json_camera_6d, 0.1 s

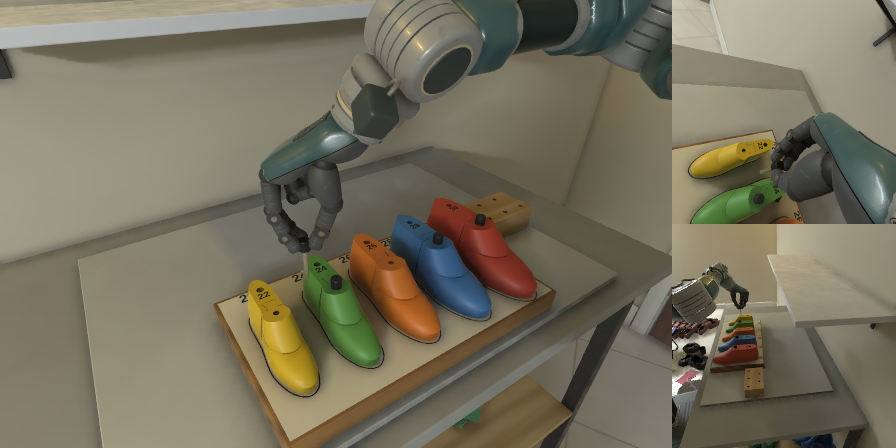R -35 14 440, 1 84 54, -97 -12 22, 4, tips 15 35 124, 25 54 125, 6 53 125, -10 43 56, -22 42 51. Base. Camera 1226, -1 -84 -54
{"arm": {"position": [-0.035, 0.014, 0.440], "rotation": [-0.248, 0.531, -0.810, -0.969, -0.123, 0.216], "gripper": 0.004, "thumb": [0.015, 0.035, 0.124], "index": [0.025, 0.054, 0.125], "middle": [0.006, 0.053, 0.125], "ring": [-0.010, 0.043, 0.056], "little": [-0.022, 0.042, 0.051]}, "base": [0.000, 0.000, 0.000]}

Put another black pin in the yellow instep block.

{"arm": {"position": [-0.061, 0.036, 0.423], "rotation": [-0.171, 0.535, -0.827, -0.985, -0.088, 0.147], "gripper": 0.000, "thumb": [0.016, 0.050, 0.119], "index": [0.022, 0.046, 0.122], "middle": [0.006, 0.047, 0.122], "ring": [-0.010, 0.042, 0.056], "little": [-0.021, 0.041, 0.052]}, "base": [0.000, 0.000, 0.000]}
